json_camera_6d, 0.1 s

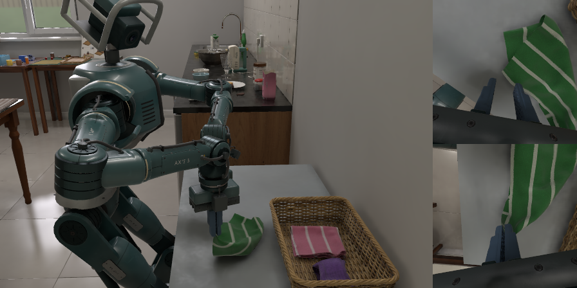R -3 210 940, 2 93 36, 93 -15 32, 3. L -1 174 1104, 2 94 34, 53 27 -80, 31. Base. Camera 1395, -1 -93 -36
{"right": {"position": [-0.003, 0.210, 0.940], "rotation": [-0.355, -0.329, 0.875, 0.934, -0.147, 0.325], "gripper": 0.003}, "left": {"position": [-0.001, 0.174, 1.104], "rotation": [0.846, -0.197, 0.496, 0.533, 0.273, -0.801], "gripper": 0.031}, "base": [0.000, 0.000, 0.000]}

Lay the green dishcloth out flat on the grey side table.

{"right": {"position": [-0.003, 0.210, 0.940], "rotation": [-0.355, -0.329, 0.875, 0.934, -0.147, 0.324], "gripper": 0.005}, "left": {"position": [0.000, 0.196, 1.112], "rotation": [0.864, -0.187, 0.468, 0.503, 0.280, -0.818], "gripper": 0.031}, "base": [0.000, 0.000, 0.000]}
